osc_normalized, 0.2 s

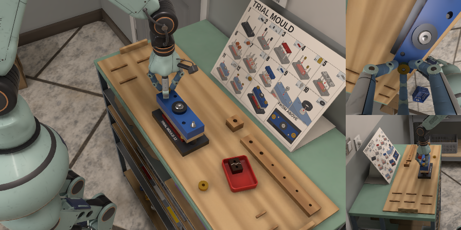R 333 -265 124, 1 0 -100, -94 35 -1, 26, tips 0 -21 146, 18 11 147, -17 10 147. Base. Camera -225 -749 848, 51 42 -75, 62 -79 -2

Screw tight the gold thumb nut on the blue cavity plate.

[0.000, 0.000, 0.000, 0.000, 0.000, 0.700, 0.55, 0.000, -0.011, 0.001, 0.004, 0.007, 0.001, -0.010, 0.001, 0.001, 0.000, 0.000, 0.000]
